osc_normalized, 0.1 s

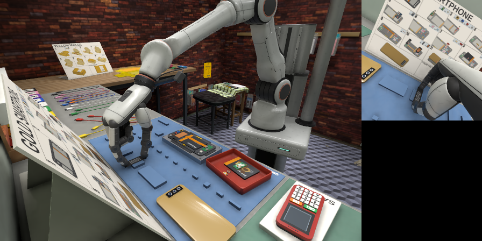R 708 -222 29, 4 12 -99, 96 -28 0, 23, tips 21 34 177, 21 96 179, 9 62 95, -14 57 85, -30 57 77. Base. Camera 1014 154 344, -75 -52 -41, -57 82 -1

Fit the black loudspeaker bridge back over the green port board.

[-0.020, 0.017, 0.047, 0.000, 0.000, 0.000, 0.88, -0.003, -0.023, 0.006, -0.004, 0.023, 0.007, 0.000, 0.000, -0.008, -0.003, 0.002, -0.007, -0.002, 0.003, -0.006, 0.000, 0.000, 0.000]
